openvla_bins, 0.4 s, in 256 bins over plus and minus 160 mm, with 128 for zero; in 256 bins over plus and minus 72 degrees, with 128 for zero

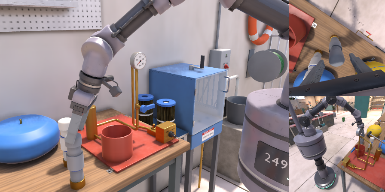R -207 109 708, -34 89 30, -5 31 -95, 76. Camera 499, 0 -95 -30

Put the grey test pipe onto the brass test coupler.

117 157 138 128 128 128 153
